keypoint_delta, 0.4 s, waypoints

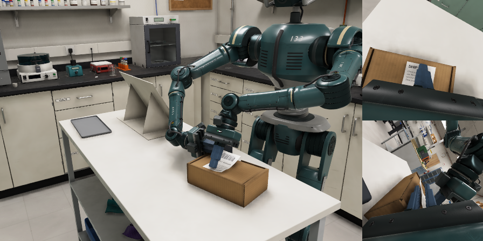R 123 454 1016, 77 0 -64, -14 -98 -16, 13. L 92 465 924, -34 86 -38, -73 1 68, 0. Base. Camera 555, -1 32 95, 100 3 0

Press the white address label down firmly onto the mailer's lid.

R475495527502513503498488498 L502502502502502501502502501 B500500500
